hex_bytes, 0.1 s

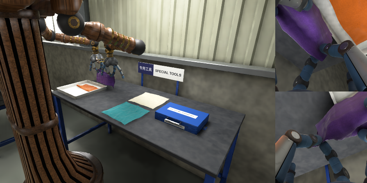R -233 424 1529, 5 99 10, 41 -11 91, 0, tips 0 -11 174, 115 0 177, 0 8 172, -115 0 177. L -386 416 1660, 5 99 10, -51 11 -86, 0, tips 0 9 176, 116 0 177, 0 -10 176, -115 0 177. Base. Camera 579, 0 36 93, 100 -1 0

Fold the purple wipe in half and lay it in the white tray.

8D680A8007DF80A7F5FFF80080080080080080080080080080080080072681B80082280A7F2FFF800800800800800800800800800800800800800800800
